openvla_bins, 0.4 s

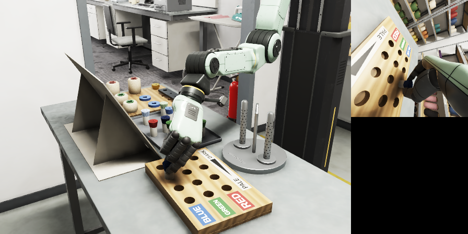R -14 115 836, -49 81 34, 10 44 -89, 9, tips 20 37 148, 21 76 150, 8 53 79, -14 51 70. Camera 504, -2 -92 -40

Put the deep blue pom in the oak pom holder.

128 133 130 128 128 128 0 128 128 128 128 128 128 128 128 128 128 128 128
